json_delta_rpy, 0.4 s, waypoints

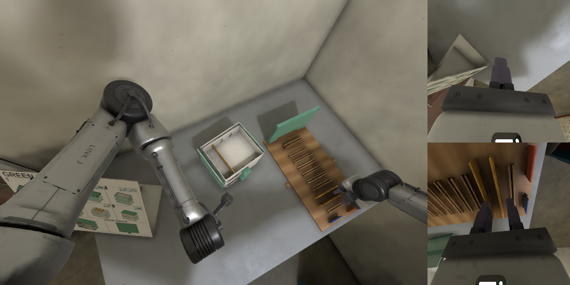R 467 -399 88, 0 0 -100, -73 -68 0, 30. L 223 70 199, 15 19 -97, -60 -77 -24, 0. Base. Head 17 66. Camera 217 18 815, 39 12 -91, 30 -95 0

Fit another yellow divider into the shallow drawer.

{"right": {"position": {"x": 0.0, "y": 0.5, "z": -7.9}, "rotation": {"roll": 0.0, "pitch": 0.0, "yaw": 0.2}}, "left": {"position": {"x": 0.2, "y": 0.0, "z": 0.0}}}
